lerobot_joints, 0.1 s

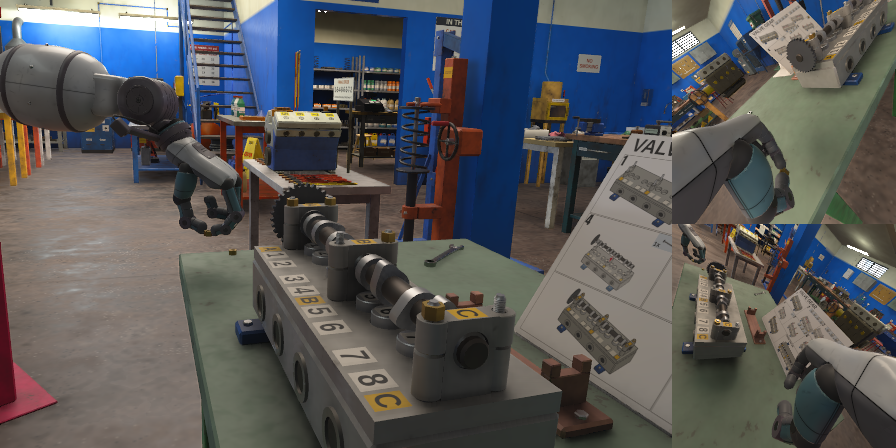R joints 143 80 -88 106 110 -72 -18, 666 -414 221, -1 0 -100, 70 72 -1, 10, tips 24 37 133, 26 80 135, 9 54 92. L joints 105 107 -73 129 97 -48 -7, 516 473 55, 0 1 -100, -88 47 0, 0, tips 24 -42 132, 27 -70 135, 9 -54 88. Torso joints 284. Base. Camera 417 -470 297, 32 92 -23, 95 -32 4
{"right_j1.pos": 143.3, "right_j2.pos": 79.6, "right_j3.pos": -88.4, "right_j4.pos": 105.8, "right_j5.pos": 110.2, "right_j6.pos": -72.3, "right_j7.pos": -18.4, "right_grip.pos": 8, "right_thumb_x.pos": 23.9, "right_thumb_y.pos": 36.6, "right_thumb_z.pos": 133.0, "right_index_x.pos": 26.0, "right_index_y.pos": 79.8, "right_index_z.pos": 134.9, "right_middle_x.pos": 8.8, "right_middle_y.pos": 54.1, "right_middle_z.pos": 92.4, "left_j1.pos": 105.5, "left_j2.pos": 106.8, "left_j3.pos": -72.8, "left_j4.pos": 128.6, "left_j5.pos": 96.8, "left_j6.pos": -47.6, "left_j7.pos": -7.0, "left_grip.pos": 0, "left_thumb_x.pos": 24.1, "left_thumb_y.pos": -42.3, "left_thumb_z.pos": 132.4, "left_index_x.pos": 27.4, "left_index_y.pos": -70.4, "left_index_z.pos": 134.8, "left_middle_x.pos": 8.9, "left_middle_y.pos": -54.0, "left_middle_z.pos": 87.6, "t1.pos": 284.5, "forward.pos": 0.0, "left.pos": 0.0, "turn_left.pos": 0.0}

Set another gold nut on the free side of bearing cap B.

{"right_j1.pos": 143.5, "right_j2.pos": 79.5, "right_j3.pos": -88.3, "right_j4.pos": 105.7, "right_j5.pos": 110.2, "right_j6.pos": -72.4, "right_j7.pos": -18.3, "right_grip.pos": 8, "right_thumb_x.pos": 23.9, "right_thumb_y.pos": 36.6, "right_thumb_z.pos": 133.0, "right_index_x.pos": 26.0, "right_index_y.pos": 79.8, "right_index_z.pos": 134.9, "right_middle_x.pos": 8.8, "right_middle_y.pos": 54.1, "right_middle_z.pos": 92.4, "left_j1.pos": 107.8, "left_j2.pos": 105.5, "left_j3.pos": -68.9, "left_j4.pos": 131.7, "left_j5.pos": 98.8, "left_j6.pos": -52.6, "left_j7.pos": -4.7, "left_grip.pos": 0, "left_thumb_x.pos": 24.7, "left_thumb_y.pos": -46.7, "left_thumb_z.pos": 130.3, "left_index_x.pos": 28.4, "left_index_y.pos": -65.4, "left_index_z.pos": 133.0, "left_middle_x.pos": 8.9, "left_middle_y.pos": -54.0, "left_middle_z.pos": 83.6, "t1.pos": 283.0, "forward.pos": 0.0, "left.pos": -0.1, "turn_left.pos": 0.0}
